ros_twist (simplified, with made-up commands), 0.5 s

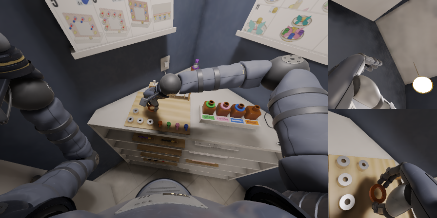R 493 41 955, 1 0 -100, 77 64 1, 38, tips 15 18 124, 24 71 125, 6 72 125, -9 41 60, -21 40 54. L 344 220 1435, 32 -63 70, 20 -68 -71, 96, tips 15 12 123, 21 -106 124, 4 -106 125, -13 -107 122, -28 -104 102. Camera 126 -3 1393, 62 -3 -78, -4 -100 0

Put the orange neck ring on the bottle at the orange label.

right_twist: {linear: {x: -0.020, y: -0.209, z: 0.082}, angular: {x: -0.03, y: -0.04, z: -0.46}}
right_gripper: {position: 0.023}
right_thumb: {thumb_x: 0.001, thumb_y: 0.002, thumb_z: 0.000}
right_index: {index_x: 0.000, index_y: 0.000, index_z: 0.000}
right_middle: {middle_x: 0.000, middle_y: 0.000, middle_z: 0.000}
right_ring: {ring_x: -0.002, ring_y: 0.002, ring_z: -0.002}
right_little: {little_x: -0.001, little_y: 0.002, little_z: -0.001}
left_twist: {linear: {x: 0.000, y: 0.000, z: 0.000}, angular: {x: 0.00, y: 0.00, z: 0.00}}
left_gripper: {position: 0.096}
left_thumb: {thumb_x: 0.000, thumb_y: 0.000, thumb_z: 0.000}
left_index: {index_x: 0.000, index_y: 0.000, index_z: 0.000}
left_middle: {middle_x: 0.000, middle_y: 0.000, middle_z: 0.000}
left_ring: {ring_x: 0.000, ring_y: 0.000, ring_z: 0.000}
left_little: {little_x: 0.000, little_y: 0.000, little_z: 0.000}
